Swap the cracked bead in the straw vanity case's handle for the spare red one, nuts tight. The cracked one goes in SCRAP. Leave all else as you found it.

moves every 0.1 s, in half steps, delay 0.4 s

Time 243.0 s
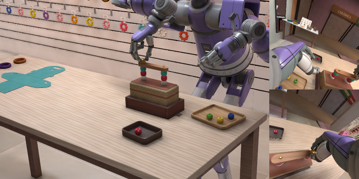C521 R502629676500600500402500478014t515533623i523561624m507562625r490541560e485579744 L556623641422557525531500595022t515479624i515427625m506457574r490460566e651647680

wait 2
Rt501505499i500498500m499495499
R503502501t500501500i500499500m500499500
R503504501t500499500i500501500m500501500
Rt500499500i500502500
Rt500498500i500502500m500501500
Rt500497500i500502500m500502500
hold
Rm500501499
R500500500500494500500t500498500i499503500m500502499
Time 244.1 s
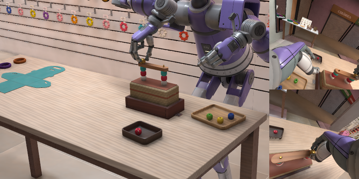C521 R503629676500600500402500478017t515532624i524563625m507565626r490541559e485579744 L556623641422557525531500595022t515479624i515427625m506457574r490460566e651647680

R500500500501476502500
R500500500500454500500m500501500
R500498500500430500500t500498500m500501500r500499502
R498498501500412500500t500497500i501500500r500499504e446512562
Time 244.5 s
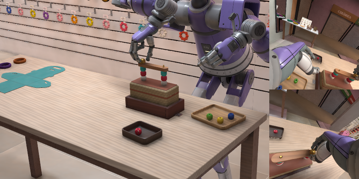C521 R503629676500600500402501478022t515529624i524565625m507567625r490541559e485579744 L556623641422557525531500595022t515479624i515427625m506457574r490460566e651647680

R498498501500406500500i501501500r500499505
R498500501499408498500t500502501i501498501m499497501r500500505
R498502501499406498500t500509501i500493501m499491501r500500503e457532557
R498502501499418498500t501501500i499500500m500499500
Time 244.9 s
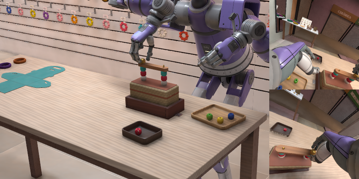C521 R503629676499600501419500441026t515527624i523568625m507568625r490541561e476581753 L556623641422557525531500595022t515479624i515427625m506457574r490460566e651647680

R498500501499450498500t501508498i499496499m500496498r500500499
R500502500499480498500t501514495i499494497m500493496r500500497
Rt502519494i499490497m499489496
R500500500500500500500t501512497i500495499m500493498r500500497
